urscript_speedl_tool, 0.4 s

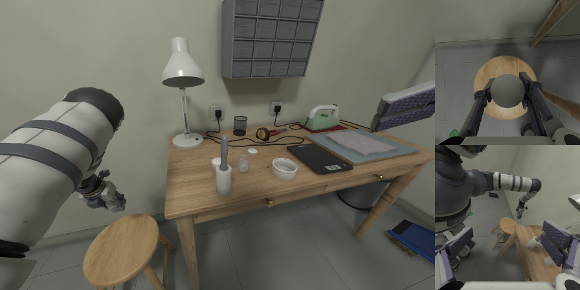R 172 75 92, -90 42 15, -1 -36 93, 120. L -413 502 401, -7 95 32, 98 0 20, 44. Camera 1147, 0 49 87, 100 0 0

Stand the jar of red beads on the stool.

speedl(in_tool([0.000, 0.000, 0.000, 0.00, 0.00, 0.00]), a=5) # right
rq_move(0) # right
speedl(in_tool([-0.068, -0.048, 0.212, 0.10, -0.01, -0.32]), a=5) # left
rq_move(169) # left
